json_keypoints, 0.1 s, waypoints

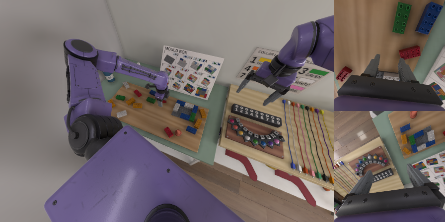R 538 -56 355, 0 0 -100, 0 100 0, 94. L 439 342 74, 0 0 -100, 97 23 0, 52. Base. Head 38 59. Camera 103 42 705, 40 31 -86, 61 -79 0
{"right": {"points": [537.7, -56.2, 474.8, 537.6, -113.1, 354.8, 537.7, 0.9, 354.9]}, "left": {"points": [439.4, 342.6, 193.9, 474.0, 350.7, 73.9, 404.4, 334.0, 74.0]}, "base": [0.0, 0.0, 0.000], "head": [0.662, 1.033]}

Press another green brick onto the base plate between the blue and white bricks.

{"right": {"points": [537.5, -56.8, 474.7, 537.5, -113.8, 354.7, 537.6, 0.2, 354.7]}, "left": {"points": [428.9, 420.4, 188.0, 463.3, 429.3, 67.9, 394.1, 410.6, 68.1]}, "base": [0.0, 0.0, 0.001], "head": [0.656, 1.033]}
